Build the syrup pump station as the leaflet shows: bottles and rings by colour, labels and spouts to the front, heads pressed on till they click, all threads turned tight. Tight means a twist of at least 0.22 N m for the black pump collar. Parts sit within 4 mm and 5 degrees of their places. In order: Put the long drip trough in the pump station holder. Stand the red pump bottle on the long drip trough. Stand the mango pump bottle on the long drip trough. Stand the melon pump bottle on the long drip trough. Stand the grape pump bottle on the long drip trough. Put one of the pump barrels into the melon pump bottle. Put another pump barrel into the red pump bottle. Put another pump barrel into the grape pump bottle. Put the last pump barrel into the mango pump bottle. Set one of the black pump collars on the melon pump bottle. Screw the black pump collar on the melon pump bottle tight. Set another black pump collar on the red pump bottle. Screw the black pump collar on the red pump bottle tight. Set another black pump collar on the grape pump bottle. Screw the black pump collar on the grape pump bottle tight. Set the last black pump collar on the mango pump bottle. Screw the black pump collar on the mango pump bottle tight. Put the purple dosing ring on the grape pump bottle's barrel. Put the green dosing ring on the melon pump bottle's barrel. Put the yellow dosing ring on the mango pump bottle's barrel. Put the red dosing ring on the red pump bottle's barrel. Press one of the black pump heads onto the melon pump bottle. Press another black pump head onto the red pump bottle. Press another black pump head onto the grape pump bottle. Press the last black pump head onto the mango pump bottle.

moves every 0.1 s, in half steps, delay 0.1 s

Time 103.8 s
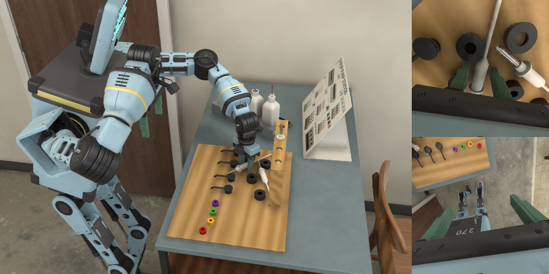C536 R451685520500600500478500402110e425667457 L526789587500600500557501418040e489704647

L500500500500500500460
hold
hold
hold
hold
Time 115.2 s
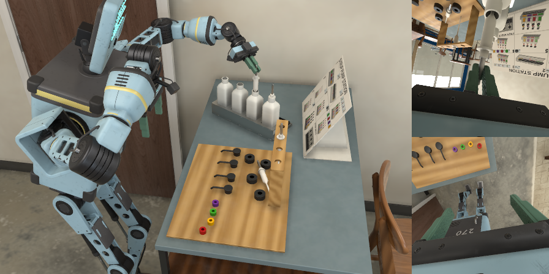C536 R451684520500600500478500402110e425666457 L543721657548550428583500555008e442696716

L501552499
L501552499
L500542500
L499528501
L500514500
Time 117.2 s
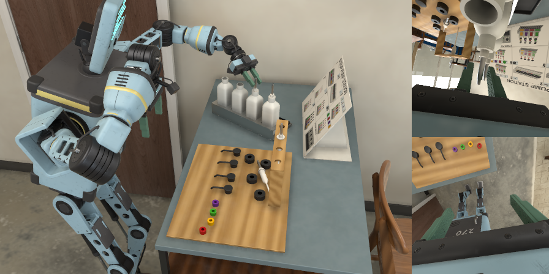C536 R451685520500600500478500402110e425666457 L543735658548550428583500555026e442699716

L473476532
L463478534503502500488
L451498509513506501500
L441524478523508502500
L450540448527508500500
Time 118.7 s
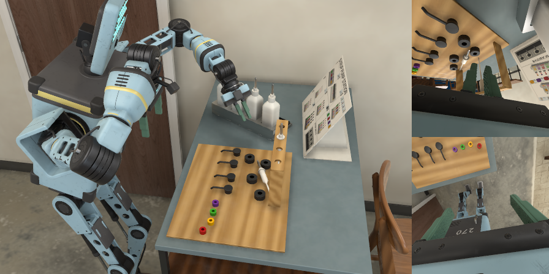C536 R451684520500600500478500402110e425667457 L530754615540579454591474533014e461693704

L514536409520504496500
L515536410521504495500e570490401
L515536407521504495500
L516534409520504494500
L515536410520504494500
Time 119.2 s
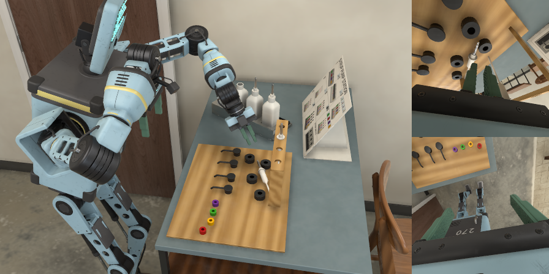C536 R451684520500600500478500402110e425666457 L533764589542585468591464523014e481691677

L516534409518502492500
L516534409518502492500e528512381
L515538413518502492500e520516382
L518538421517502491500e510524392
L516536447511500494500e503528423
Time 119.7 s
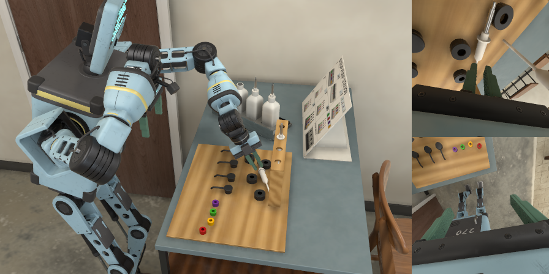C536 R451685520500600500478500402110e425667457 L537774565547586482588454513014e489695646

L516526474e498520458
L510516493501500499500
hold
hold
hold
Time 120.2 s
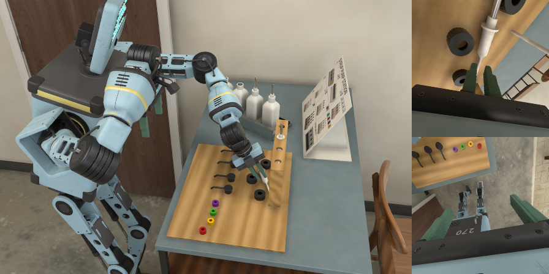C536 R451685520500600500478500402110e425667457 L540779559550586486587452511014e489700634

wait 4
L501500501
hold
hold
hold
L502510504
L506522508
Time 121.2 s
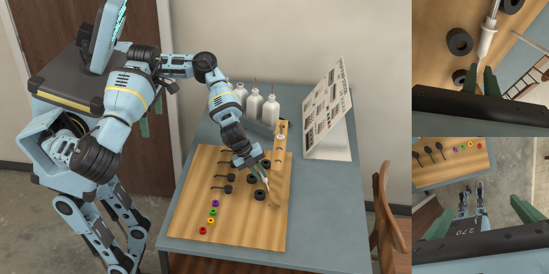C536 R451685520500600500478500402110e425667457 L540779559550586486587452511014e489700634

L514534505499502501500
L521540498
L518534495500500500500
L511522497
L506512500
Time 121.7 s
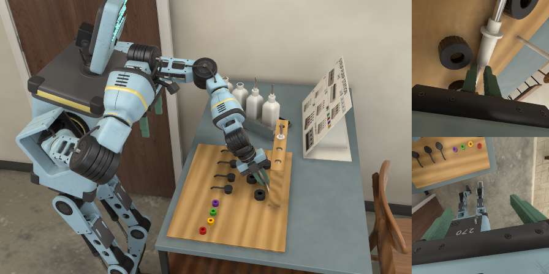C536 R451685520500600500478500402110e425667457 L544787560549586485587452511014e489706632

L506512500500500500486
hold
L504512501
hold
hold
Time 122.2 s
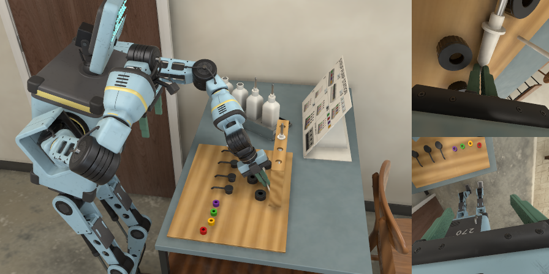C536 R451685520500600500478500402110e425667457 L545787559549586485587452511005e489706631

hold
hold
L497498503
L496486502
L496474502
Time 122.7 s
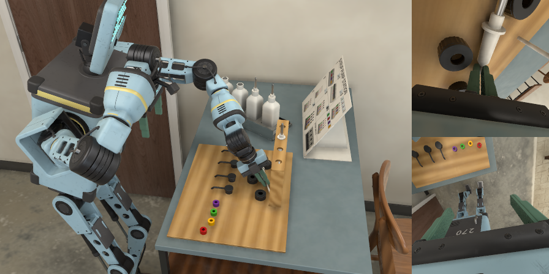C536 R451685520500600500478500402110e425667457 L544787560549586485587452511005e489706632

L496472502
L496484502
hold
hold
hold
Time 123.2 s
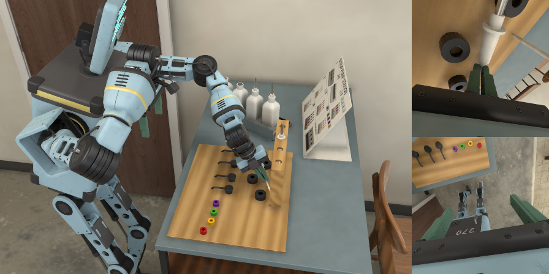C536 R451684520500600500478500402110e425667457 L543782560549586485587452511005e489703633

L493488502
L480478504
L454476509
L427480511499502501500
L414480513497506509500e499468540
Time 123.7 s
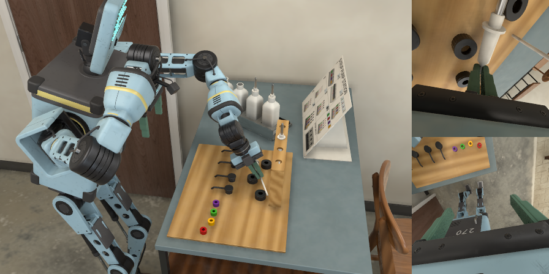C536 R451685520500600500478500402110e425667457 L536778561549586485587452511004e490700637

L410484512496512519500e497470541
L406490511497516524500
L401498512500518527500
L399500512500520527500
L396502512500520527500e497494530
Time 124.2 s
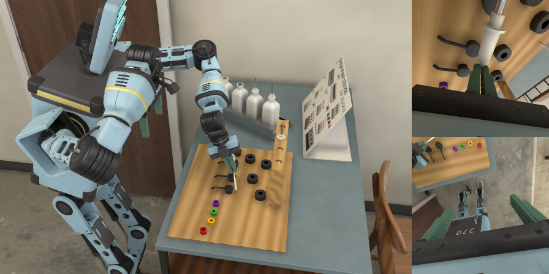C536 R451685520500600500478500402110e425667457 L510775565530593478595469500004e489694648

L397508514501520528500e497498524
L401516515503520530500e498506517
L410524515504518528500
L424534514504514525500
L454532509502510515500
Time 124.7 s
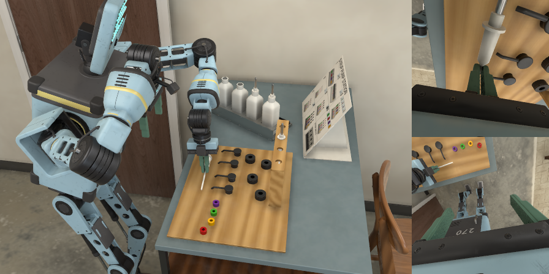C536 R451685520500600500478500402110e425667457 L484779570502597477598494483004e489695654

L479530502502504507500
L493528499
L500524500
L501518501
L500512500
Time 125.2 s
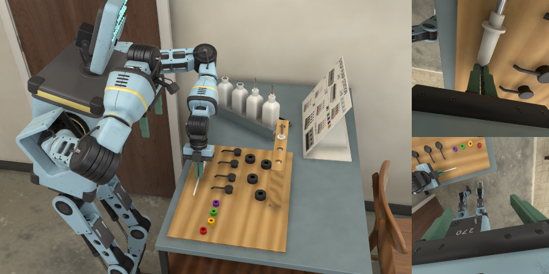C536 R451685520500600500478500402110e425667457 L480786571496597478598499480004e489701653

hold
hold
L500504500499500501518
hold
hold
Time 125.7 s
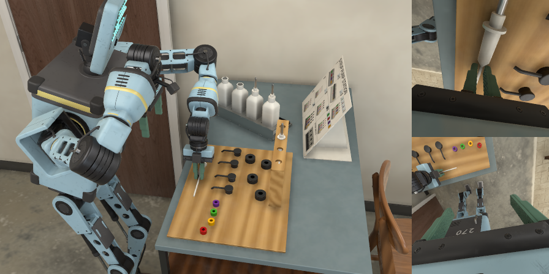C536 R451685520500600500478500402110e425667457 L480787571496597478598500480020e489701653

hold
L501498501
L502486504
L502470507
L502450515e494464524
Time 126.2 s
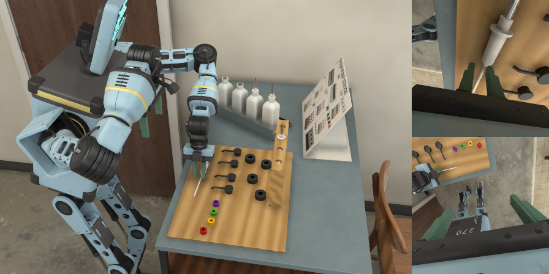C536 R451685520500600500478500402110e425667457 L480785571496597478598500480022e489701654

L502440524494502500504e489460541
L507456537485500502500
L509482552475500507500
L512492563469500507500
L512498566466500507500
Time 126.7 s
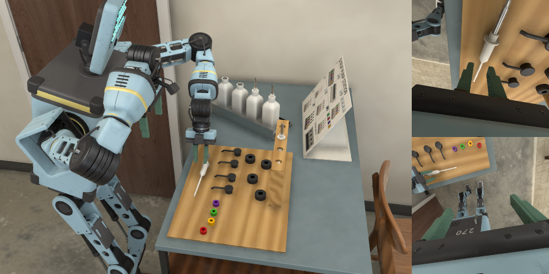C536 R451685520500600500478500402110e425667457 L482775581493593464598500480026e484696670

L511502568466502507500
L512506566466502507500
L512508566466500507500
L511512565466500507500
L509512558469502504500
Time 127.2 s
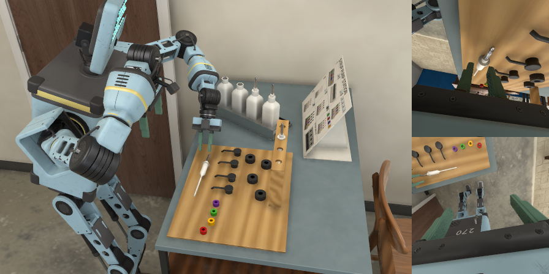C536 R451685520500600500478500402110e425667457 L486776600487576437598500480026e466705699

L509510546473502502500
L505514521483500503500
L500518497492500503500
L498512490
hold
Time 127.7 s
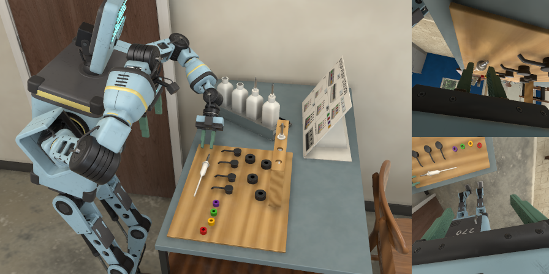C536 R451685520500600500478500402110e425667457 L487780607485564424598500480026e456711706

hold
hold
hold
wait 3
L507504487499504499500
L513510474499508499500
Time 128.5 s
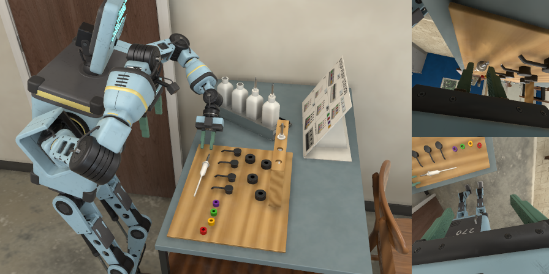C536 R451685520500600500478500402110e425667457 L487780606485564425598500480026e457712706

L509520464500508500500e536510468
L503528459
L497526465
L495520479500500500500
L497510489
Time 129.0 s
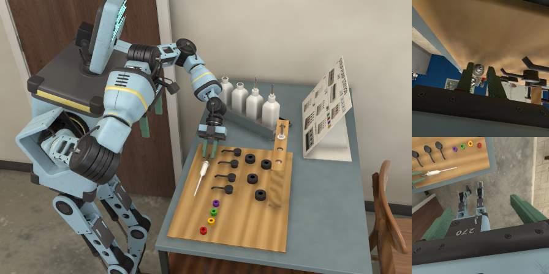C536 R451685520500600500478500402110e425667457 L488785597481563425597500475026e464715698

hold
hold
L500498500500500500474
hold
hold
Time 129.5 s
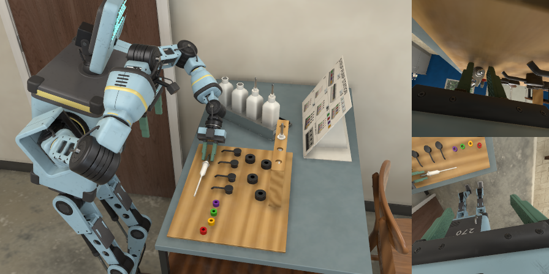C536 R451685520500600500478500402110e425667457 L488786596481563425597499475020e465716697

hold
hold
hold
L502484507
L503464514
L508440527508504497500
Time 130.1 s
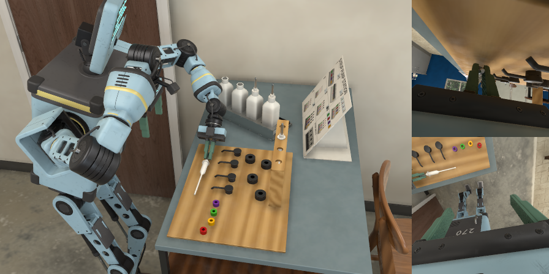C536 R451685520500600500478500402110e425667457 L488784597481563425597499475008e465715698

L513424539518508495500
L517424543528510493500
L519432545532510492500
L520436546534512490500e504446498
L519436545534512490500
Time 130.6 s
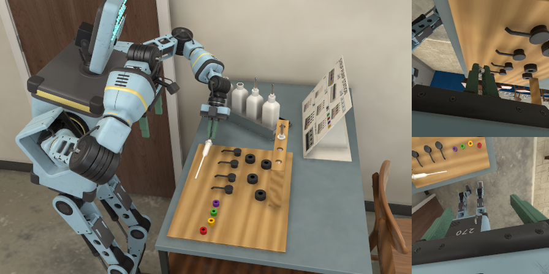C536 R451685520500600500478500402110e425667457 L493765608481579442595499468008e462703702

L519432545535512489500
L520432546533512487500
L523430546533512487500
L523430546533512487500
L523430546533512485500
